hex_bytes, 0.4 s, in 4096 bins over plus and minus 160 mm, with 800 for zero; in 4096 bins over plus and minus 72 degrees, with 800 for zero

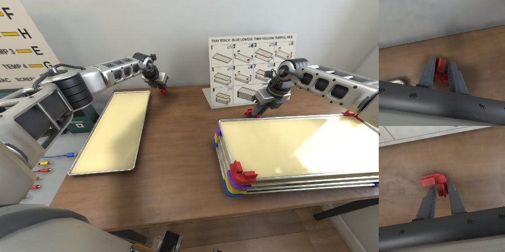R 297 370 446, -6 97 22, 97 1 26, 24. L -144 369 657, 19 82 54, 94 0 -33, 24. Base. Camera 1281, 0 71 70, 100 0 0

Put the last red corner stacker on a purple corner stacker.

803802805800800800FFF800800800800800800FFF800800800
